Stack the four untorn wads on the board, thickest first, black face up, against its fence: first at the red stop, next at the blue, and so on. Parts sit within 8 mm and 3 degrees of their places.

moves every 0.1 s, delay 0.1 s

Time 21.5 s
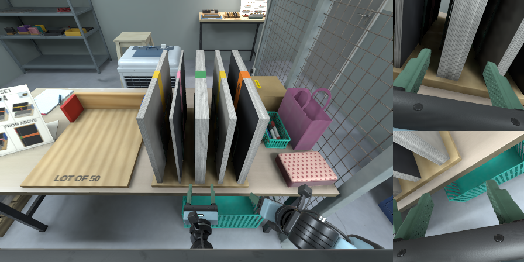C545 R552638313492571570594528483070e617610230 L505649328500500600600497500070e442627235 E500545

R460470521517495493500 L499502501500500502500
R461466520517496493500
R462463519517497493500
R463461516517498494500
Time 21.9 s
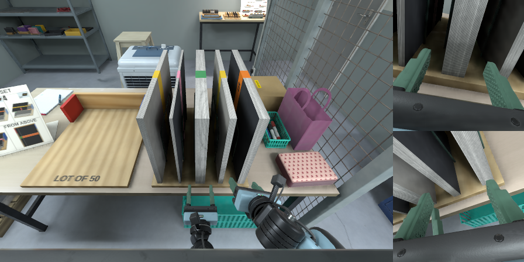C545 R537626321492555583598521495070e604617237 L504650329499500600600500501070e442627235 E500545

R464459514517498494500
R466456511517499494500
R468454509517500494500
R471455506516500494500
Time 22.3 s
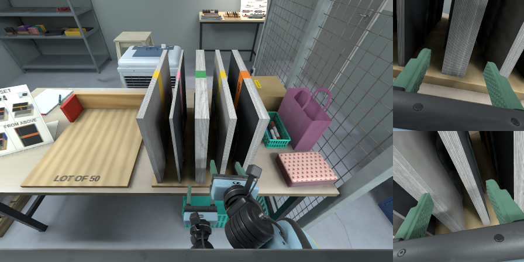C545 R519605328495530595599511502070e585622249 L504650329499500600600500501070e442627235 E500545

R475457504514501495500
R480463502512501496500
R484470500510501497500
R491483500506501498500
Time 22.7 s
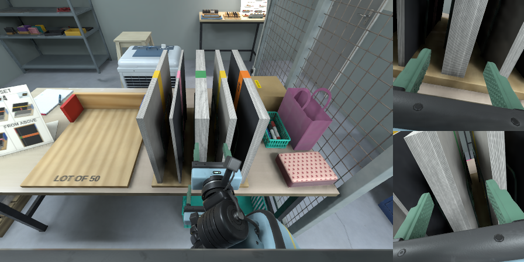C545 R509588329497511599600503502070e574622257 L504650329499500600600500501070e442627235 E500545

hold
hold
hold
hold
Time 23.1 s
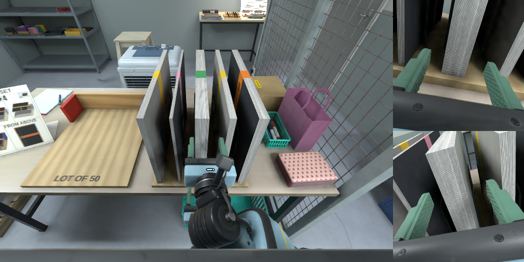C545 R507585329498507600600502502070e572622258 L504650329499500600600500501070e442627235 E500545

R495487499504500499500
R490477498507501498500
R491482498506501499500 L500500500
hold
